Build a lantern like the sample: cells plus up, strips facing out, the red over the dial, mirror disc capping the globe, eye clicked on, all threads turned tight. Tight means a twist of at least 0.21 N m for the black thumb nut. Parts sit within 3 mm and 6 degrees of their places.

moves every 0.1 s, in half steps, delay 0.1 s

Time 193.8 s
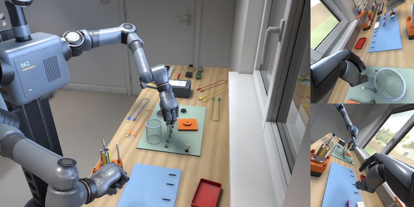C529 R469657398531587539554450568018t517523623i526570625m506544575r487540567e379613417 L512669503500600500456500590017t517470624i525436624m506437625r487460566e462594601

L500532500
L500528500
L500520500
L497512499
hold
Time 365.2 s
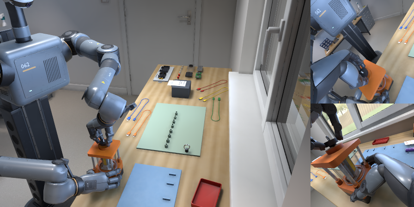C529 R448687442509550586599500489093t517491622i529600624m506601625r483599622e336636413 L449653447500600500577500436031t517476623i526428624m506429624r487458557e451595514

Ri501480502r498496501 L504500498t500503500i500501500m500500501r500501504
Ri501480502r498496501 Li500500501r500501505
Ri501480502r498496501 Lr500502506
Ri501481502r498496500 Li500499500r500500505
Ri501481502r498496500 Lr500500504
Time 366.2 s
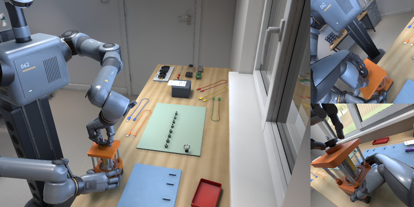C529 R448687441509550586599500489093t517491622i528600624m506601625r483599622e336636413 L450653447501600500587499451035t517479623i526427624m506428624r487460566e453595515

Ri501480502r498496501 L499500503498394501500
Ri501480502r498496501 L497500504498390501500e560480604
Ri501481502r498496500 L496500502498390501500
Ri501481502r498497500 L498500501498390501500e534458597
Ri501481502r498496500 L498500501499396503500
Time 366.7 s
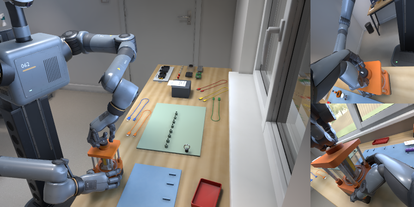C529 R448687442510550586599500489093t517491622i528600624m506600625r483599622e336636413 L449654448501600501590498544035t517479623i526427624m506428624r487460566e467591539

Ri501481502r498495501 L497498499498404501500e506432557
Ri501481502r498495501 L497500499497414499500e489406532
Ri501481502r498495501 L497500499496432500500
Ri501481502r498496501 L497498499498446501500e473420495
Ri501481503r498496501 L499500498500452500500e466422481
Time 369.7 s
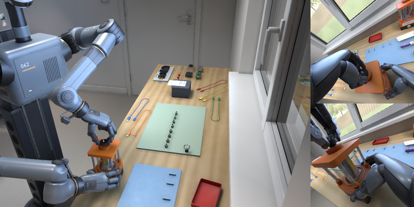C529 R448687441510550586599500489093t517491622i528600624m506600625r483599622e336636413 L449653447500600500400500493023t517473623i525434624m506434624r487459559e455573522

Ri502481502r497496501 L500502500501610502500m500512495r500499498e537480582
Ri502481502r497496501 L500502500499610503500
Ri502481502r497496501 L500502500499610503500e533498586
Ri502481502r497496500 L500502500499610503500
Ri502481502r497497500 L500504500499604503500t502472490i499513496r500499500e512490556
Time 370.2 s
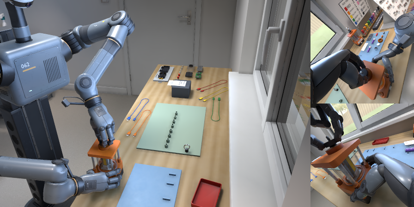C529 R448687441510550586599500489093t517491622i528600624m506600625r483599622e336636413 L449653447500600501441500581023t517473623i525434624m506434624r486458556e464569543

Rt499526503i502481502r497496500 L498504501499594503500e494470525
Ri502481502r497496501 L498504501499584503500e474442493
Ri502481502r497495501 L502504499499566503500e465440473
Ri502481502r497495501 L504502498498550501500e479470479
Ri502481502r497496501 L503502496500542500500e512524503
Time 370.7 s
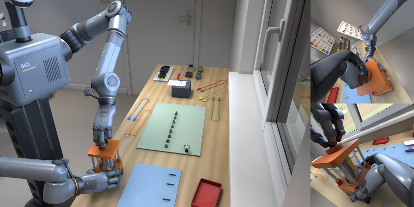C529 R448687441510550586599500489093t517491622i528600624m506600625r483599622e336636413 L449653447500600500512500599023t516473623i525434624m506434623r486457556e461559547

Ri502481503r497496501 L501502497500540500500e536568520
Ri502481503r497496501 L501502497500542500500e542588526
Ri502481502r497496500 L500502496502558499500e539616517
Ri502481502r497497500 L500502496503576501500e529632495
Ri502481502r497496500 L501502497501588502500
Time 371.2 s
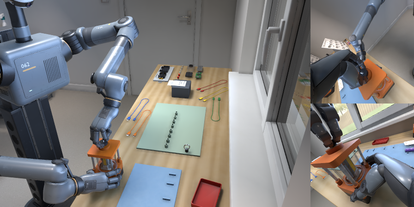C529 R448687441510550586599500489093t517491622i528600624m506600625r483599622e335636413 L449653447501600500555499584023t516473623i525434624m506434623r486457556e468576551

Ri502481502r497496501 L503504496501600502500
Ri502481502r497495501 L500502496501608502500e475548408
Ri502481502r497495501 L500502496501610502500
Ri502481502r497496501 L500502496503610501500e448512392
Ri502481502r497496500 L500502496503610501500
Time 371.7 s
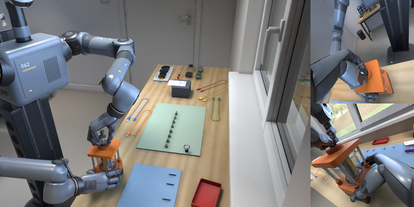C529 R448687441510550586599500489093t517491622i528600624m506600625r483599622e335636413 L449653447500600499600500505023t517473623i525433624m506434623r486457556e465595534

Ri502481502r497496500 L500500496502602499500t501482495i499508498m500507498e436498409
Ri502481502r496496500 L498500496502580499500t500497500i500502500m500501500
Ri502481503r497495501 L499500498502556499500t500501500i500499500m500499500
Ri502481503r497495501 L499500498502528499500t499501500i500499500m500499500
Ri502481502r497495501 Lt499501500i500499500m500498500
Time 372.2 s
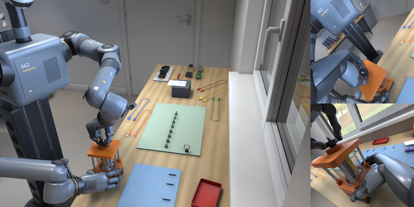C529 R448687441510550586599500489093t517491622i528600624m506600625r483599622e335637413 L449653447499600500578500437026t517475623i525431625m506433624r486457556e451595514

Ri502481502r497496501 Lt499502500i500498500m500497500
Ri502481502r496496501 Lt500504500i500497500m500496500
Ri502481502r496496501 Lt500503499i500497499m500498499
Ri502481502r496496501 Lt500503500i500499500m500499500r500501503
Ri502481502r496496500 Lt500501500i500499500r500502506
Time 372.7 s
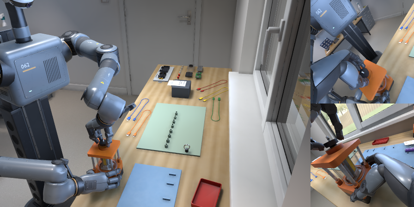C529 R448687441510550586599500489093t517491622i528600624m506600625r483599622e335637413 L449653447500600500577500436033t517478623i526428624m506429623r486457556e450595513

Ri502481502r496496500 Lm500499501r500503507
Rt500525503i502481502r496496500 Lm500499501r500502506
Ri502481502r496495501 Lr500501504
Ri502481502r496495501 Lr500500503
Ri502481502r496495501
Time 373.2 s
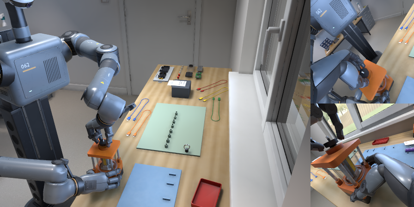C529 R448687441510550586599500489093t517491622i528600624m506600625r483599622e335637413 L449653447500600500577500436035t516479623i526428625m506428625r487460565e450595513

Ri502481502r496496501 L500502500500484500500
Ri502481502r496496501 L500502500500462500500
Rt499525503i502481502r496496501 L503502501500432500500e544494550
Ri502481502r496496500 L503502501498408501500
Ri502481502r496496500 L501500502498396501500e566490595
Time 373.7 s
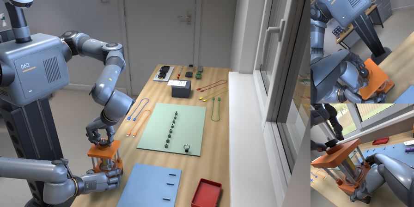C529 R448687441510550586599500489093t517491622i528600624m506600625r483599622e335637413 L449654447501600500595499468035t516479623i526428625m506428625r487460566e455595518

Ri502481502r496496500 L499500503498390501500
Ri502481502r496495501 L499500503498390501500e547468606
Ri502481502r496495501 L498502501498390501500
Ri502481502r496495501 L500498500498398501500
Ri502481502r496496501 L500500500498406501500e505430556
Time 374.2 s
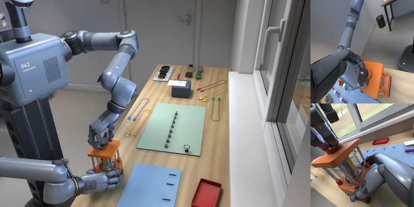C529 R448687441510550586599500489093t517491622i528599624m506600625r483599622e335637413 L449654447501600501578499563035t516479623i526428625m506428625r487460566e469588544

Ri502481502r496496501 L500500500498416501500e488404530
Ri503481502r496496501 L498498501497432499500
Ri503481502r496496500 L498498501499446498500
Ri503481502r496496500 L500500500500452500500e467426483
Ri503481502r496496500 L500502500500454500500
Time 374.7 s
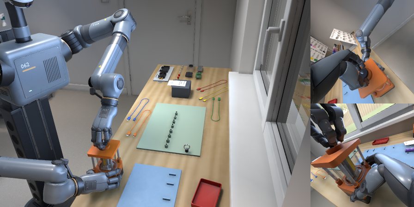C529 R448687441510550586599500489093t517491622i528599624m506600625r483599622e336637413 L449653447501600501523499597035t516479623i526428625m506428625r487460566e466568550

Ri503481502r496495501 L498502501500444500500
Ri503481502r496495501 L498502501500430500500
Ri503481502r496495501 L502498499497420499500e515538499
Ri503481502r496496501 L503498496497408499500
Ri503481503r496496501 L500500496500396500500e489510445
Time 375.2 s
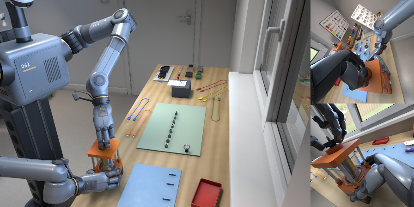C529 R448687441510550586599500489093t517491622i528599624m506600625r483599622e335637413 L449653447500600500454500589035t516479623i526428625m506428625r487460566e466569548

Ri503481503r496496501 L500500496500392500500
Ri503481502r496496500 L501500497501390497500e467500414
Ri503481502r496496500 L502500499501390497500
Ri503481502r496496500 L501500497501390497500e458516414
Ri503481502r496495501 L500502500504390498500
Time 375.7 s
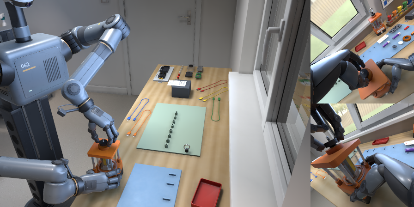C529 R448687441510550586599500489093t517491622i528599624m506600625r483599622e336636413 L449653447500600499402500519035t516479623i526428625m506428625r487460566e460570532

Rt498525503i503481502r496495501 L500500500504392498500t500498500i500502500m500502500e456528428
Ri503481502r496495501 L498500501503412501500t500493500i499507500m500505500
Ri503481502r496496501 L497500499503434501500t500490500i499510500m500505500
Ri503481502r496496501 L500500500502462499500t500501500i500505500m500505500
Ri503481502r496496501 Lt501503500i500499500m500505500
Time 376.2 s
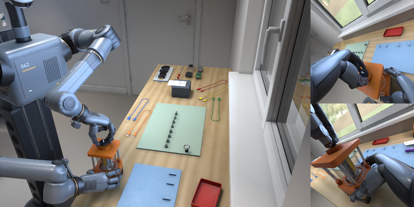C529 R448687441510550586599500489093t517491622i528599624m506600625r483599622e336637413 L449653447500600500418500443027t515476624i525433625m506432625r487460566e451577516

Ri503481502r496496500 L500502500t502494499i500504499m500502499
Ri503481502r496496500 Lt502480496i499510498m500507497r500500498
Ri503481502r496496500 Lt503474493i499513496m500510495r500500497
Ri503481502r496495501
Ri503481502r496495501 L500500500501510502500i499513496m500512496r500500497
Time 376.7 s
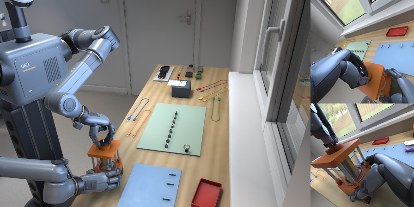C529 R448687441510550586599500489093t517491622i528599624m506600625r483599622e335636413 L449653447500600500419500441024t517474624i525434625m506434624r487460564e450578515

Ri503481502r496495501 L500500500501532502500t502477493r500500497e510484515
Ri503481502r496495501 L500500500498558501500t502476493i499514496
Ri503481502r496496501 L501502502498586501500r500500497
Ri503481502r496496501 L501502502501602502500e538470564
Rt499525503i503481502r495496501 L499502503501610502500t503473491i499514496m500512495r500499497
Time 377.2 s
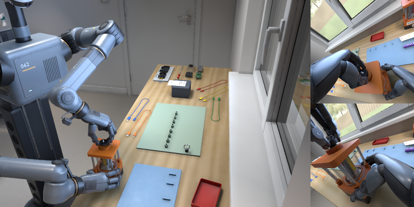C529 R448687441510550586599500489093t517491622i528599624m506600625r483599622e336636414 L449653447500600500401500487024t516475624i525435625m506434624r487460560e454574521

Ri503481502r495496500 L499502503501610502500e540480583
Ri503481502r495496500 L499502503499610503500t502474492r500499498
Ri503481502m499491500r495496500 L499502503499610503500t502475492r500499499e533496586
Ri503481502m499491500r495495501 L499504503499608503500
Ri503482502m499491500r495495501 L499504503499604503500t502477493i499513496m500511496r500499499e514492562
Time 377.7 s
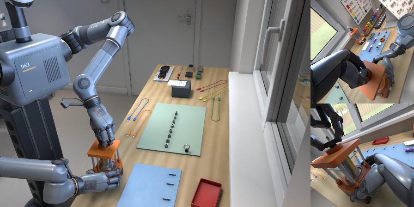C529 R448687441510550586599500489093t517490622i528599624m506600625r483599622e335637413 L449653447501600501437500578023t516474624i525435625m506434625r487458557e464569542

Ri503482502r495495501 L501504502499596503500r500499499
Ri503482503r495496501 L501506502501588502500t503478494m500511496e481450502
Ri503482503r495496501 L504504503501570502500
Rt499524503i503482502m499491500r495496501 L504502500499552503500e473456476
Rt499525503i503481502m499491500r495496501 L504504500501540502500e502506495
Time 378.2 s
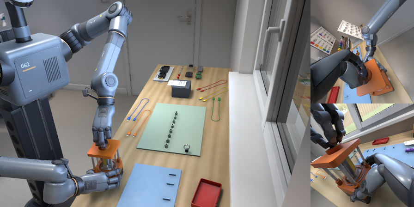C529 R448687441510550586599500489093t517491622i528600625m506600625r483599622e335636413 L449653447501600500511500599024t516474624i525435625m506434625r486457556e462560548

Ri503481502m499491500r495496500 L504504498500540500500
Ri503481502m499490500r495496500 L504504498500542500500e540582523
Ri503481502m499491500r495496500 L502504499500552500500e541608520
Ri503482502m499491500r495495501 L504504498502570499500i499511497m500509497e533632504
Ri504482502m499491500r495495501 L504504498502584499500
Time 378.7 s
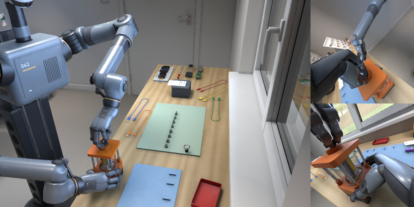C529 R448687441510550586599500489092t517491622i528599624m506600625r483599622e336636413 L449653447501600500551500586024t516475624i525435625m506434624r486457556e468574551

Ri504482502m499491500r495495501 L505504497501596502500
Ri504482502m499491500r495496501 L505504496501606502500
Rt499524503i504482502m499491500r495496501 L503504496501610502500t502479494e462538398
Ri504482503m499491501r495496501 L503504496502610499500
Ri504482503m499491501r495496500 L503502496502610499500e439502392
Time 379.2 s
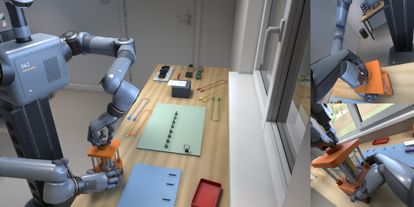C529 R448687441510550586599500489092t517491622i528599624m506600625r483599622e335637413 L449653448500600499599501510024t517475624i525435625m506434625r486457556e466594536

Ri504482502m499491500r495496500 L502502495502606499500t501484496i499509498m500507498
Ri504481502m499491500r495496500 L502502495501586497500t500495499i500503499m500502499
Ri504481502m499491500r495495501 L503502496501564497500t500501500i500499500m500499500
Ri504482502m499491500r495495501 L503502496503536496500t500501500m500499500
Ri504482502m499491500r495495501 Lt499502500i500499500m500498500
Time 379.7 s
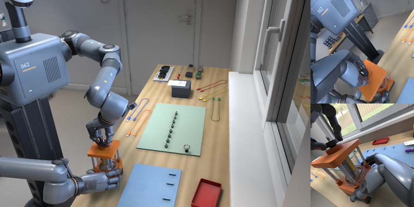C529 R448687441510550586599500489092t517490622i528599624m506600625r483598622e336637413 L449654447499600499578501438027t517476624i525433625m506433625r486457556e452596515

Ri504482502m499491500r495496501 Lt499502500i500499500m500498500
Ri504482502m499491500r495496501 Lt500505500i501494500m500494500r500501502
Ri504482502m499491500r495496501 Lt500503500i501495499m500496500r500501505
Ri504482502m499491500r495496500 L502500499500500500500r500503506
Ri504482502m499491500r495496500 Lt500499500i500499500r500502506
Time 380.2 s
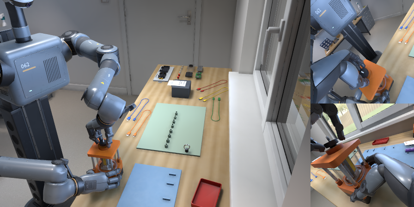C529 R448687441510550586599500489092t517490622i528599624m506600625r483599622e335637413 L449654447500600500577500436036t517480624i526427625m506428625r487458559e450596513

Ri504482502m499491500r495496500 Li500501500r500501505
Ri504482502m499491500r495495501 Lr500500504
Ri504482502m499491500r495495501
Ri504482502m499491500r495495501
Ri504482502m499491500r495495501 Lr500500501
Ri504482502m499491500r495496501
Ri504482502m499491500r495496501 L500502500500498500500e504490503
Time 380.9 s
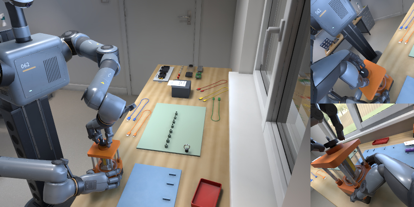C529 R448687441510550586599500489092t517490622i528599624m506600625r483598622e335637413 L449654447500600500577500436035t517479624i526427625m506428625r487460566e450596513

Ri504482502m499491500r494496501 L500502500500480500500
Ri504482502m499491500r494496500 L500500500500456500500
Ri504482502m499491500r494496500 L501500502500428500500
Ri504482502m499491500r494496500 L501502502500404500500e561494579
Ri504482502m499491500r494495501 L501500502498392501500
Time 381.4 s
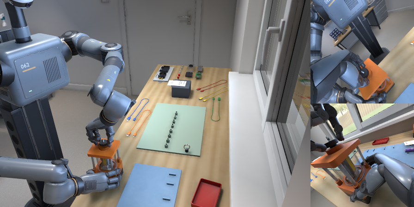C529 R448687441510550586599500489092t517491622i528599624m506600625r483598622e335637413 L449654447501600500596499471035t517479624i526427625m506428625r487460567e459594524

Ri504482502m499491500r495495501 L501500502498390501500e556482606
Ri504482502m499491500r494495501 L500500500498390501500
Ri504482502m499491500r494496501 L500500500498390501500e530452594
Ri504482502m499491500r494496501 L498500501498398501500
Ri504482502m499491500r494496501 L498500501498408501500
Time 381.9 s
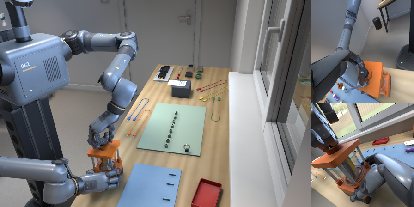C529 R448687441510550586599500489092t517490622i528599624m506600625r483598622e335636413 L449654447501600501581499558035t517479624i526427625m506428625r487460567e469588545

Ri504482502m499491500r494496500 L497500499498420501500e486410522
Ri504482502m499491500r494496500 L500498500498436501500
Ri504482502m499491500r494496500 L502498499497448499500e471416490
Ri504482502m499491500r494495501 L500500500499452498500e467426483
Ri504482502m499491500r494495501 L498500501500452500500
